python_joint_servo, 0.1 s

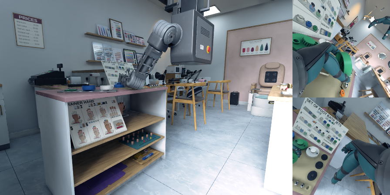R joints 64 60 -33 110 64 -97 34, 542 -333 1101, 0 0 -100, 100 0 0, 96, tips 15 -12 123, 21 106 124, 4 106 125, -13 107 122. L joints 33 6 -33 70 100 -62 4, 524 -111 869, -58 -80 -18, -81 59 -1, 83, tips 15 3 125, 23 -96 126, 6 -95 126, -11 -43 55. Torso joints 269. Base. Camera -437 950 916, 65 -75 -15, -76 -65 0
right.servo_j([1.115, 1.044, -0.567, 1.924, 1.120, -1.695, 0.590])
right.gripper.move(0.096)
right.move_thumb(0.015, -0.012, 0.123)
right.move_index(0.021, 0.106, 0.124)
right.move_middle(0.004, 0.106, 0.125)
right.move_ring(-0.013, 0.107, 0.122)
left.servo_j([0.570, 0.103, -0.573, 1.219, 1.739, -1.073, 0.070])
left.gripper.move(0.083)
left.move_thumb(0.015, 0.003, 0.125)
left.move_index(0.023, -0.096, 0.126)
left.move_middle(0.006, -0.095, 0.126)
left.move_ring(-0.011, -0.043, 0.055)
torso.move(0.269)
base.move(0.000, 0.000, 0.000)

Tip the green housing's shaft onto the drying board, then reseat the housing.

left.servo_j([0.571, 0.104, -0.574, 1.220, 1.737, -1.073, 0.071])
left.gripper.move(0.068)
left.move_thumb(0.017, -0.026, 0.126)
left.move_index(0.022, -0.079, 0.127)
left.move_middle(0.006, -0.080, 0.124)
